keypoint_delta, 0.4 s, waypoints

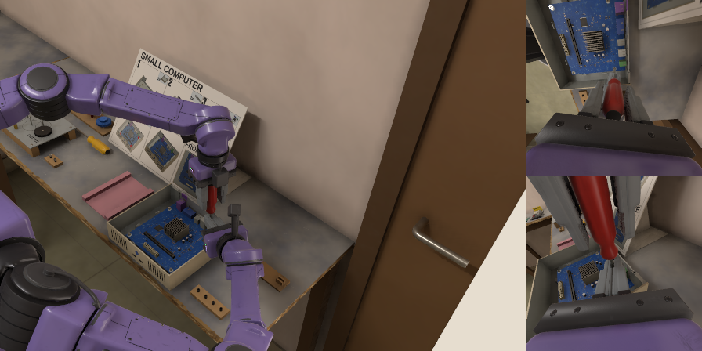R -53 885 839, -39 32 86, 91 0 41, 5. L -53 815 840, 0 100 0, 84 1 54, 38. Base. Camera 974, 5 66 75, 100 -8 0

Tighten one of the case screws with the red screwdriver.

R500500500495499498503500502 L499500500469500525534500476 B500500500
